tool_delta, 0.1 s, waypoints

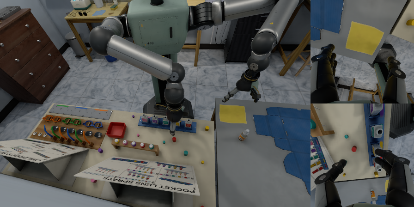R 20 673 373, 0 100 0, 27 0 96, 71, tips 0 -50 145, 23 39 146, 0 39 147, -23 103 129. L 366 667 500, 0 100 1, -100 0 -5, 126, tips 0 76 145, 23 -74 147, 0 -74 147, -23 -74 147. Base. Camera 1557, -9 79 60, 99 12 0

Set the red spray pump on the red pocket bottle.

R514486498500500503481t500510500i500488500m500488500r500501500 L500500500500501500500 B501500500
